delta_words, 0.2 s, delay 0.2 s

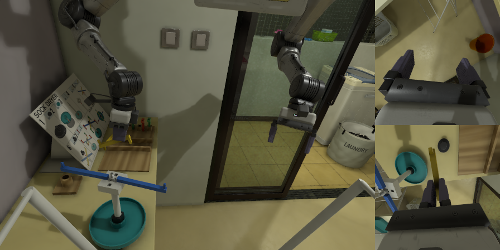R -186 406 562, -16 98 -7, -8 6 99, 10. L 339 371 524, -21 87 -45, -80 11 59, 94. Base. Camera 645, 4 53 85, 100 -8 0

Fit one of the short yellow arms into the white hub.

R right 4 up 23 near 40 tipnear 3 ccw 17 tipleft 2 close 10 L right 0 B500500500
